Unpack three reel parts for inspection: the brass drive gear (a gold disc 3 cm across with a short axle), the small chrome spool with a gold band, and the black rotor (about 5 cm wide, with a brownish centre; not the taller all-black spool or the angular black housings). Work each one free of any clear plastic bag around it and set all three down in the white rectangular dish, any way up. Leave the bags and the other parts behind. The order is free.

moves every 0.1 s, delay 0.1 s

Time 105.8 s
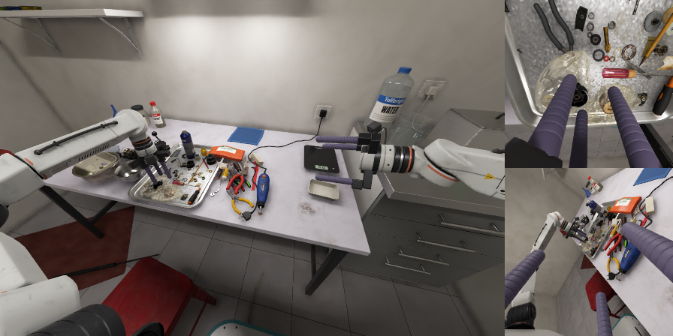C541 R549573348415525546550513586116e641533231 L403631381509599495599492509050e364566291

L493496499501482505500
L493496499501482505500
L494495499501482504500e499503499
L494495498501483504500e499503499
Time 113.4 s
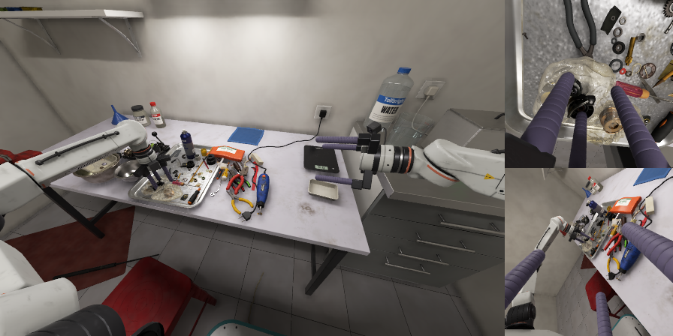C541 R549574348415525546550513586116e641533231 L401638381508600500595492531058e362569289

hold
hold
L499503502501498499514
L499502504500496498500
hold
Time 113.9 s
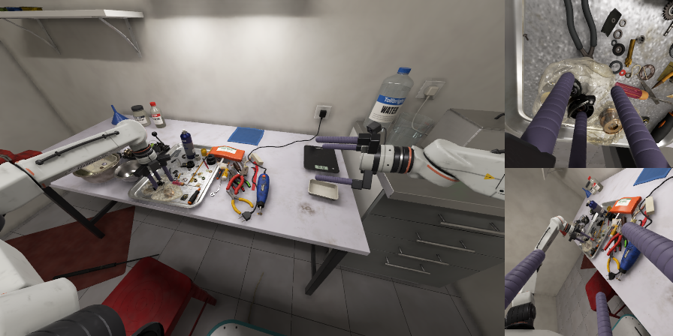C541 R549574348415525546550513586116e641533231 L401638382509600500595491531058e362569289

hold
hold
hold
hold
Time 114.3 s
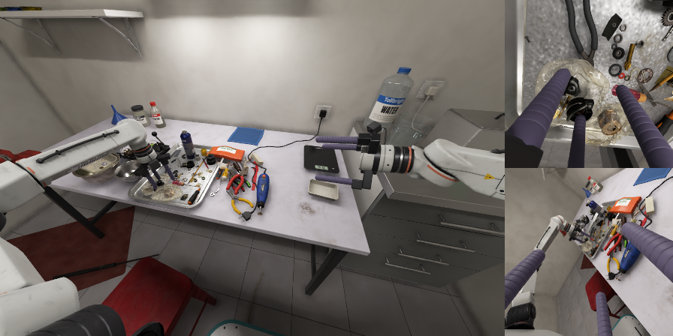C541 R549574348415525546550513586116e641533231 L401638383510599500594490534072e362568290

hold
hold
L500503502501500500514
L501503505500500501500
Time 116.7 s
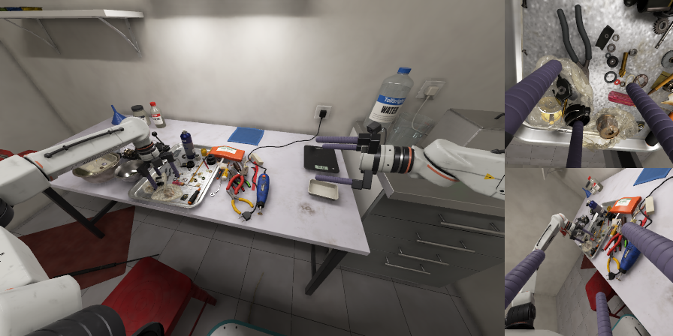C541 R549574348415525546550513586116e641533231 L402638386509600500595491530099e364567293

hold
hold
hold
L502503502501502500513
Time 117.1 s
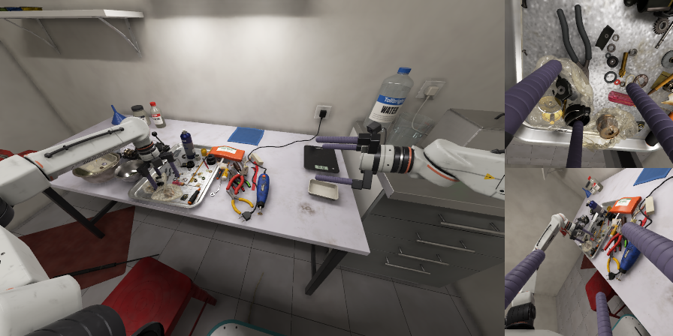C541 R549574348415525546550513586116e641533231 L402638386509600499595491530099e364566293

L503503504501504500500
L502503503
hold
L500503500
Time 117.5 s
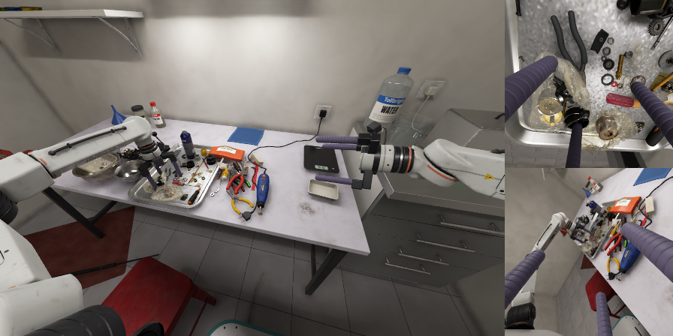C541 R549574348415525546550513586116e641533231 L403638387509600499596492527111e366566295

hold
hold
hold
L500497499501500499500
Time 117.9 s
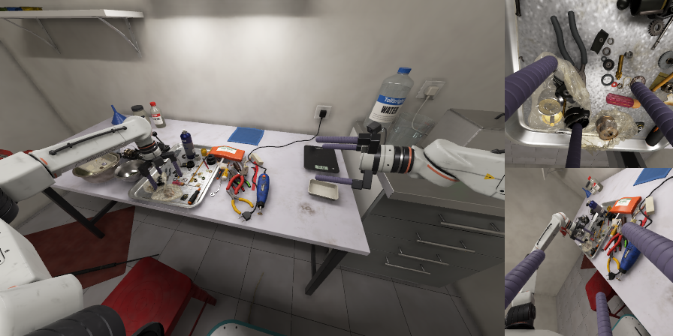C541 R549574348415525546550513586116e641533231 L403638387509600498596492527111e366566295

L500491498501500498500
L501486498501500497500
L501484498500500498500
L501484498499500498500
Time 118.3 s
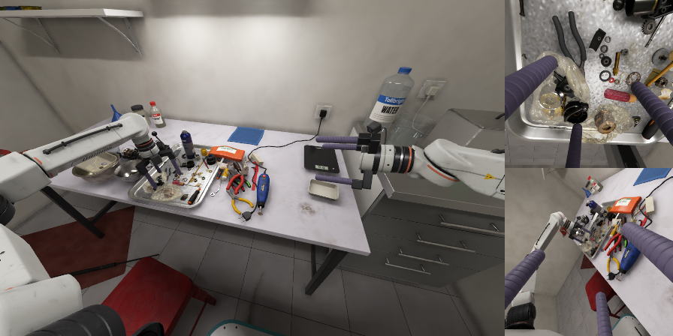C541 R549573348415525546550513586116e641533231 L403634386512599499596489527112e365565294

L501486498499500498500
L501491498
hold
hold
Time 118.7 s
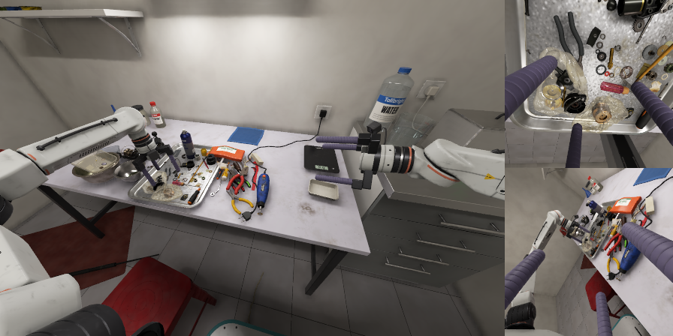C541 R549574348415525546550513586116e641533231 L403630386514599497595487527112e365564293

hold
hold
L494497501501507504460
L487495503502514507460
L484494504503516508460
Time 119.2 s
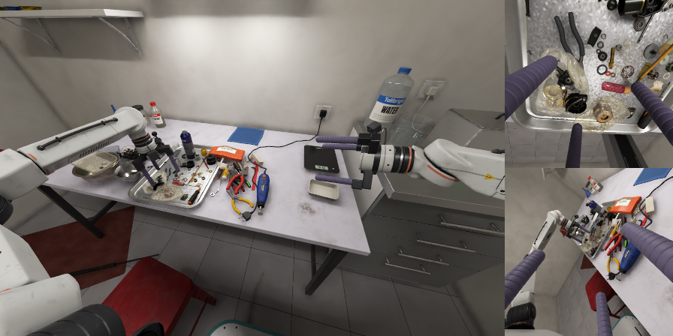C541 R549574348415525546550513586116e641533231 L403630386513599497596488526112e366564294

L485495504503515508460
L491496502502509506500
hold
hold
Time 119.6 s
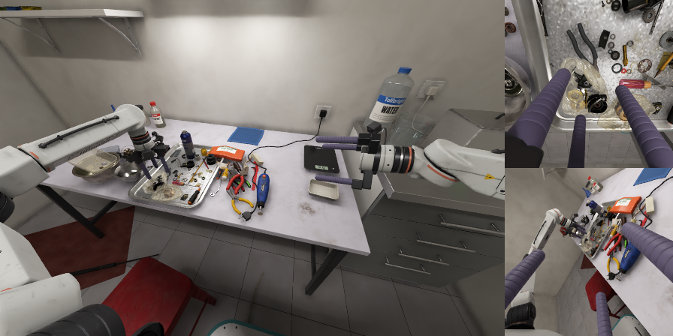C541 R549574348415525546550513586116e641533231 L396628388501600500600499503070e366563294

L501499499500500500500
hold
hold
L498500499497507503464
L496501500495513506500e510497514
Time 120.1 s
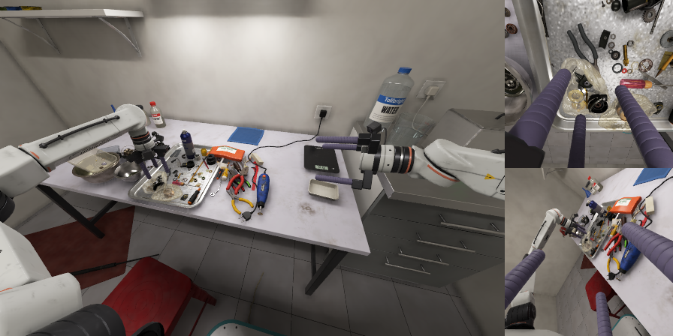C541 R549574348415525546550513586116e641533231 L396628388500600500600500503070e366563294

L497502501494516507500
L496502501494516507500
L496500500494516508500
L496500500494515508500
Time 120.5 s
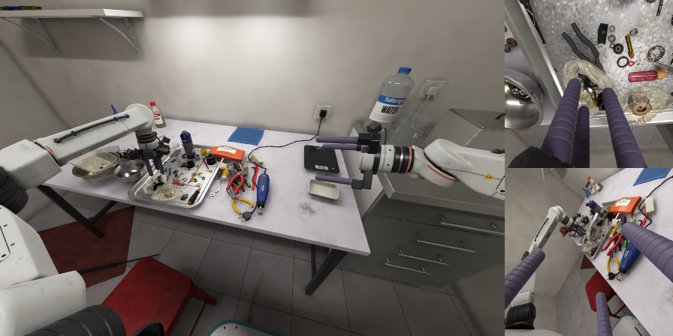C541 R549574348415525546550513586116e641533231 L394630389490599492598509480034e370561300

L497501501494515507500
L496501502494516507500
L495501501494516508500
L496501501494516508500
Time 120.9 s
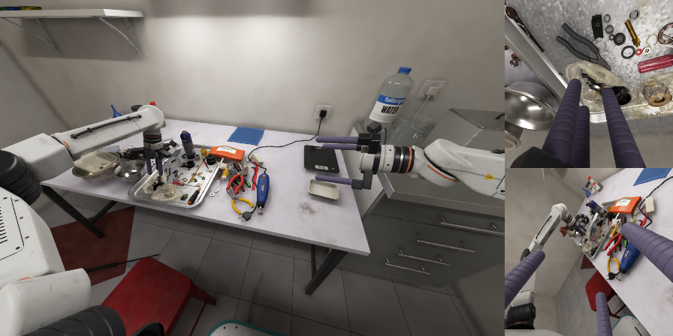C541 R549574348415525546550513586116e641533231 L392630390476596487589516457034e375560305

L497501501494516507500
L497501501494514507500
L497504500497509505500e505505507
L498506500
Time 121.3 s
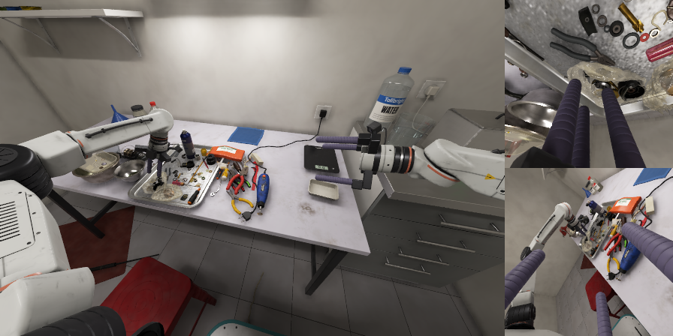C541 R549574348415525546550513586116e641533231 L391631391463592485574520436034e379559309

L497508499
L498508499500500500500
L499509499
L500508499
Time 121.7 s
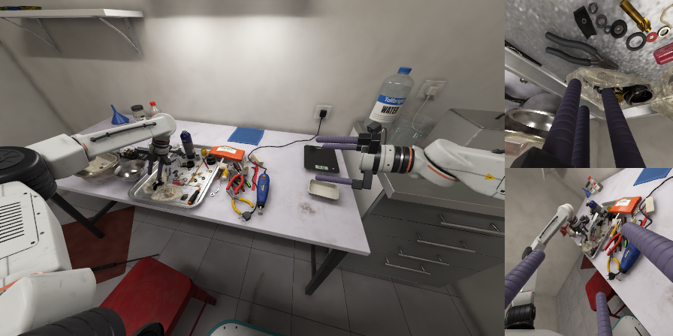C541 R549573348415525546550513586116e641533231 L390635391461591486572521433034e379561309

L500504499
hold
hold
L500499498500498501500
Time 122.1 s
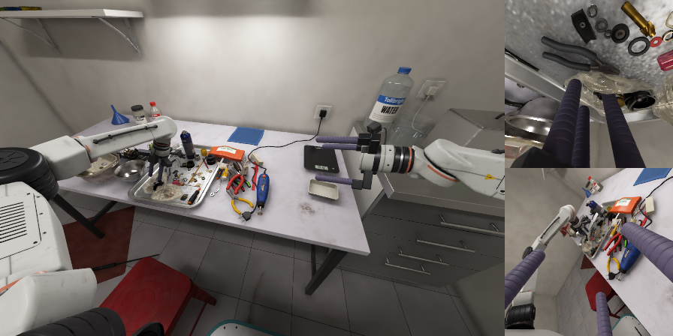C541 R549574348415525546550513586116e641533231 L389637391460591486571521433034e379562310

L500497498499496503500
L500496498498493505500
L500496497498490506500
L501497497498486505500
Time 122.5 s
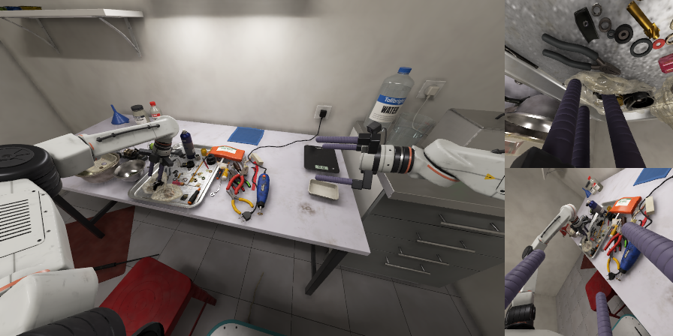C541 R549574348415525546550513586116e641533231 L389637391458589483574522436034e381561312

L501498497499483502500
L501499497500483500500
L501499496500483500500
L502499497500482500500e511502508
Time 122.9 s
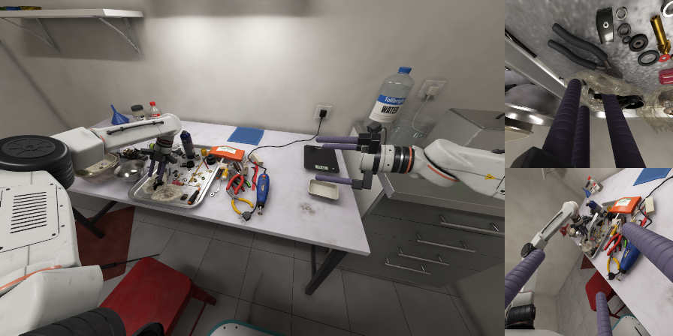C541 R549574348415525546550513586116e641533231 L390636389460587470586524456034e387558316

L503499497501482500500
L502499497500483500500
L502498498500483500500
L502498498500482500500
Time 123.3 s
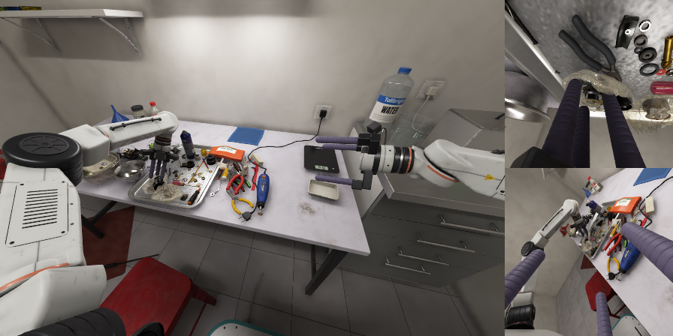C541 R549574348415525546550513586116e641533231 L391637389468587462594525477034e391559319

L502499498500482500500
L502499498500482500500
L503499498500483500500
L503499498500483500500
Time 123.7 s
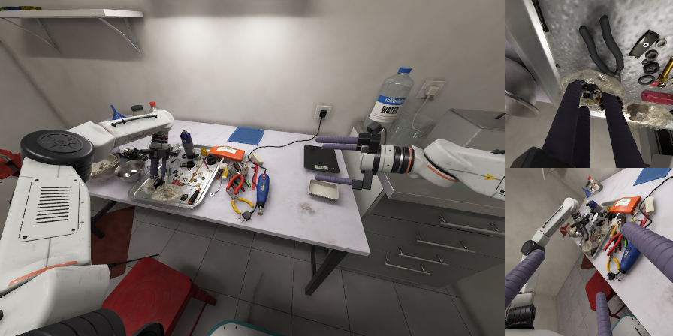C541 R549574348415525546550513586116e641533231 L391637388480587454597525504034e395559322

L503499498501482500500
L502499498501482500500
L502499498500484500500
L502499499500490500500
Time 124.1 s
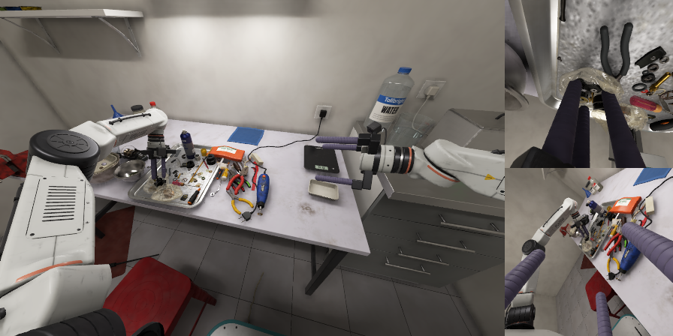C541 R549574348415525546550513586116e641533231 L392637388494587451591524533034e396559323

hold
hold
hold
L502498496506497500500
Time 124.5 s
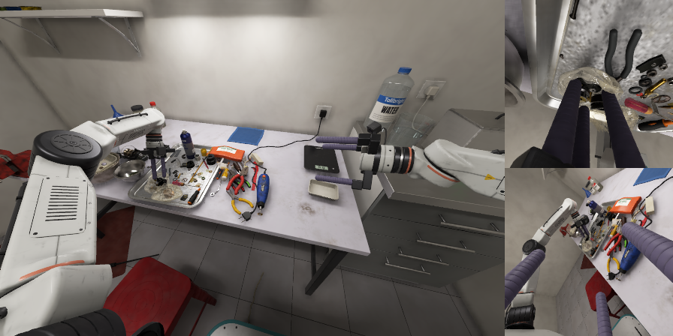C541 R549574348415525546550513586116e641533231 L393637388499587450588525541034e396560323

L504497495511494500500e470490476
L503496495509495500500
L502498498504498500500
hold
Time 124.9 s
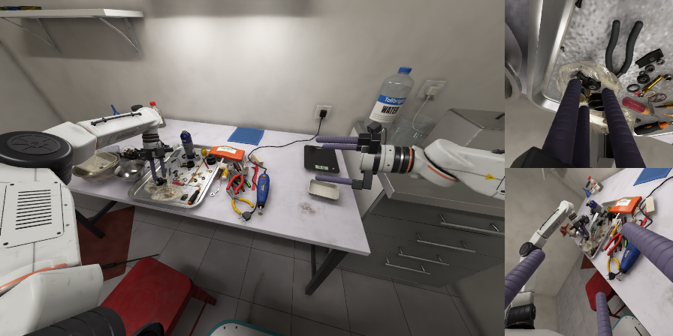C541 R549573348415525546550513586116e641533231 L394636387501591459586520548034e387556316

hold
hold
hold
hold
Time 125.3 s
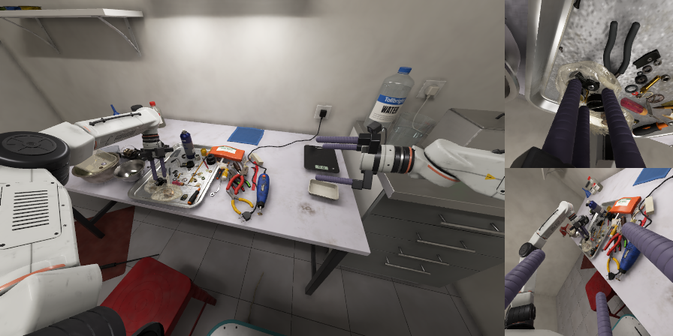C541 R549574348415525546550513586116e641533230 L394636387501592461585520549034e387556315

L499498498
hold
hold
hold
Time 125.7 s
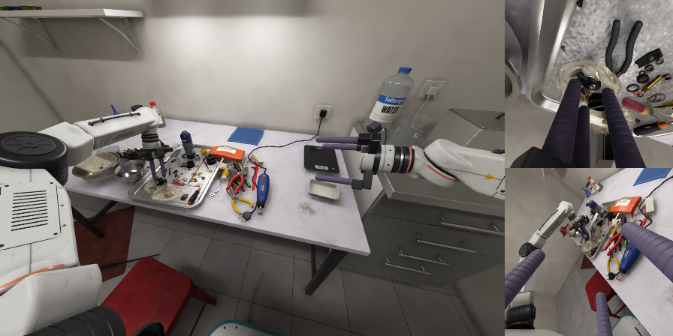C541 R549574348415525546550513586116e641533231 L394636387501592461585519549034e387556315

L502500496504498503524
L504501494507497505500
L504500495505498503500
hold
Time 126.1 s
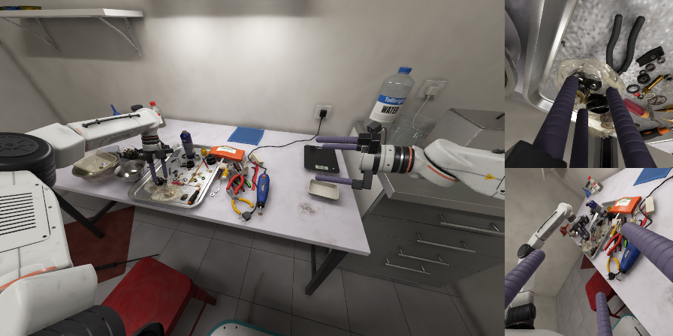C541 R549573348415525546550513586116e641533231 L395636386498594466583520552056e383555312

hold
hold
hold
hold
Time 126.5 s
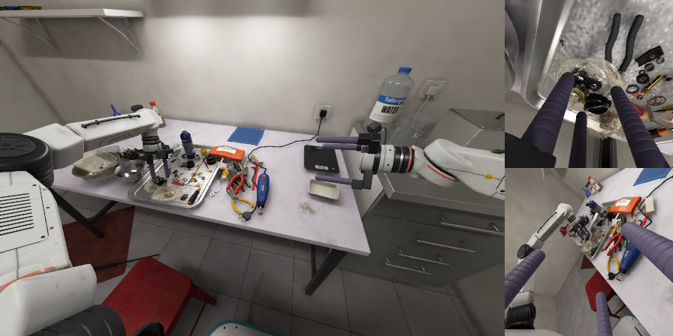C541 R549574348415525546550513586116e641533231 L395637386498594467583520552058e383555311

hold
hold
L501499500
hold
L501499499
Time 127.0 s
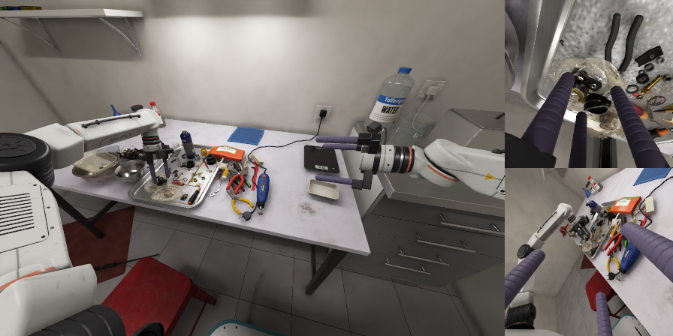C541 R549574348415525546550513586116e641533231 L395637386498594467583520552058e383555311

L501499499
hold
L501499499501499500510
L505499499502493500500
L508499499504488500500
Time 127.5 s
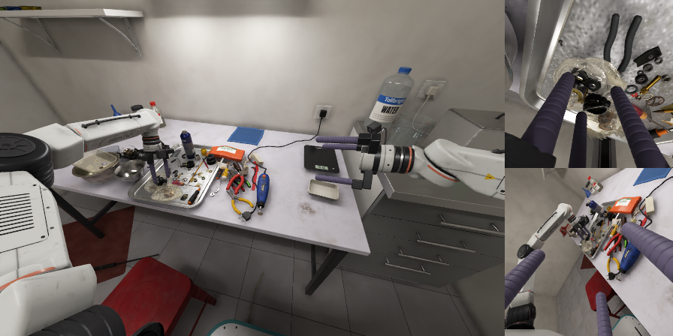C541 R549574348415525546550513586116e641533231 L396637386499595467582520554058e383554311

L507499500504486501500
L504500500504487501500
L502501501508491502500
L500502500513496504500
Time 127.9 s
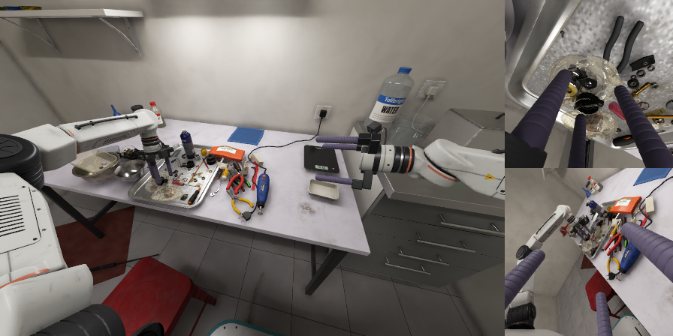C541 R549574348415525546550513586116e641533231 L398637386503597474569516570068e380553309

L499502500516499505500
L500502500515500504500
L501501500509500502500
hold
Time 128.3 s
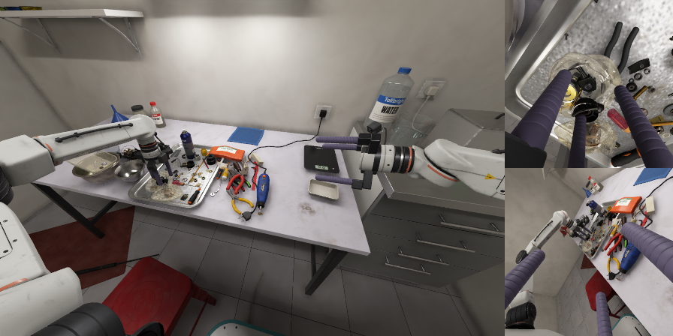C541 R549573348415525546550513586116e641533231 L398639387498600495567505574068e371555299

hold
hold
L501497497504504496509
L503497496508507493500
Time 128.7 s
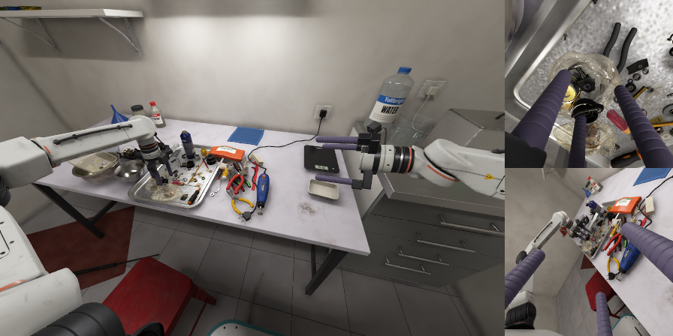C541 R549574348415525546550513586116e641533231 L398639387498600496568504573068e370555297

L502497497507505495500
hold
hold
L501499499
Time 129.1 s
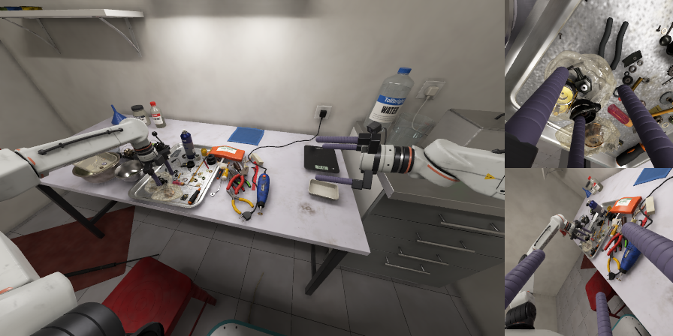C541 R549573348415525546550513586116e641533231 L399638387504600504572494569077e365560291

hold
hold
hold
hold
L502499496500505500509
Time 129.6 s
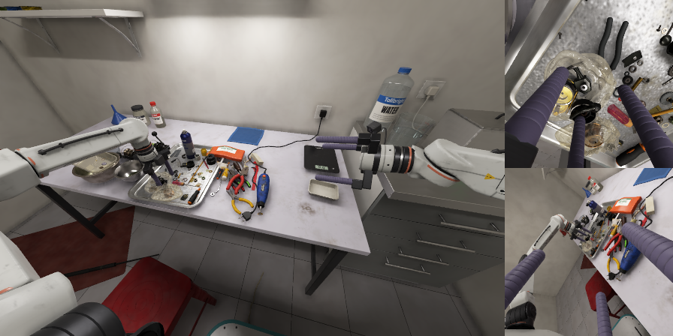C541 R549573348415525546550513586116e641533231 L399638386504600504572494569077e365560291

L502499494500509500500
L501499496500507500500
hold
L501499499
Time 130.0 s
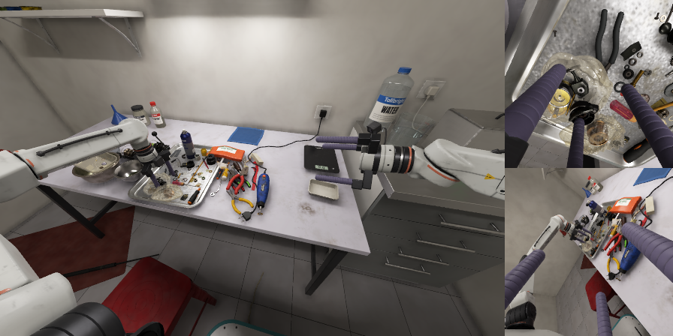C541 R549574348415525546550513586116e641533231 L399638385505600503578494562086e364561291

hold
hold
hold
L501499503
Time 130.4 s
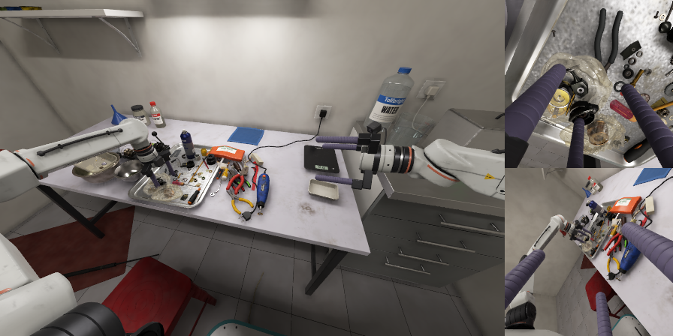C541 R549574348415525546550513586116e641533231 L399638385505600503578494562086e364561291

L501499507
L501499508
L501499508
hold
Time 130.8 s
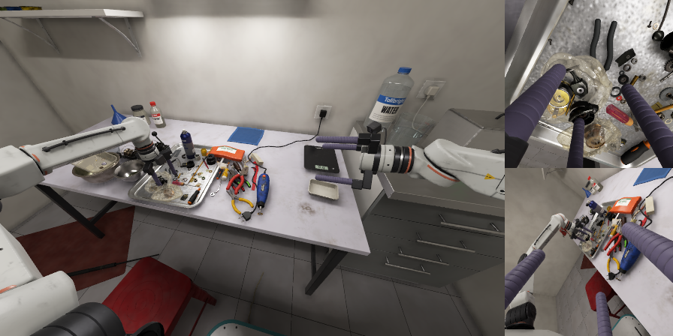C541 R549574348415525546550513586116e641533231 L400638388505600503578495562086e366559293

hold
hold
hold
hold
